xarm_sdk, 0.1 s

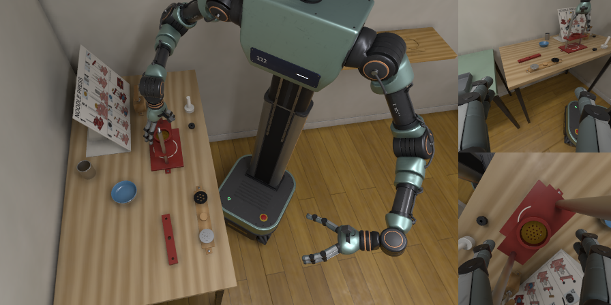R 310 -386 156, 1 0 -100, 100 -10 1, 126, tips 0 -74 145, 12 73 146, -12 72 147. L 444 301 214, 29 -86 -41, -96 -27 -11, 126, tips 0 75 145, 12 -74 147, -12 -74 147. Base. Camera 846 181 1152, -49 -23 -84, -49 87 5
right.set_servo_cartesian([310.2, -385.7, 155.7, 179.3, 0.1, 84.5])
right.set_gripper_position(850)
right.move_thumb(0.0, -74.0, 145.4)
right.move_index(11.5, 73.1, 146.3)
right.move_middle(-11.5, 72.2, 146.6)
left.set_servo_cartesian([444.5, 301.1, 214.4, -164.6, -64.7, -88.2])
left.set_gripper_position(850)
left.move_thumb(0.0, 75.1, 145.4)
left.move_index(11.5, -74.1, 146.5)
left.move_middle(-11.5, -74.1, 146.5)
base.move(0.0, 0.0, 0.0)

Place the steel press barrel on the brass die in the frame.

right.set_servo_cartesian([317.6, -390.4, 179.0, 176.8, -0.1, 78.5])
right.set_gripper_position(714)
right.move_thumb(0.0, -62.1, 145.2)
right.move_index(11.5, 60.1, 146.3)
right.move_middle(-11.5, 60.2, 146.7)
left.set_servo_cartesian([444.6, 301.2, 214.4, -164.6, -64.6, -88.2])
base.move(-0.1, 0.1, 0.0)
